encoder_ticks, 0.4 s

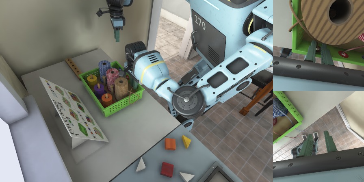R joints 92 53 -72 113 76 -93 56, 465 -259 868, 1 0 -100, 1 -100 0, 30. L joints 77 14 -75 96 53 -97 96, 427 16 751, -1 1 -100, 37 -93 -1, 14. Torso joints 411. Base. Camera 587 546 1327, -21 -63 -75, -97 25 6
3100,2651,1227,3329,2913,984,2688,30,2926,2206,1196,3136,2653,941,3144,14,411,0,0,2048

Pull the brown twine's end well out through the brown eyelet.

3100,2651,1227,3329,2913,985,2688,30,2963,2197,1171,3232,2644,877,3235,44,411,0,0,2048
